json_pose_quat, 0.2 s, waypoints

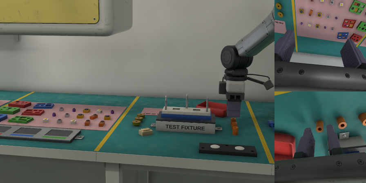R 514 -388 46, 0 1 -100, -100 0 0, 28. L 448 107 295, 0 0 -100, 0 100 0, 94. Base. Camera -658 -294 369, 96 18 -22, 18 -98 0
{"right": {"position": [0.514, -0.388, 0.046], "rotation": [0.002, -0.706, 0.708, 0.002], "gripper": 0.028}, "left": {"position": [0.448, 0.107, 0.295], "rotation": [0.000, 0.000, -1.000, 0.000], "gripper": 0.094}, "base": [0.000, 0.000, 0.000]}

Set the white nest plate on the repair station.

{"right": {"position": [0.508, -0.372, 0.088], "rotation": [0.001, -0.707, 0.708, 0.003], "gripper": 0.063}, "left": {"position": [0.448, 0.106, 0.295]}}
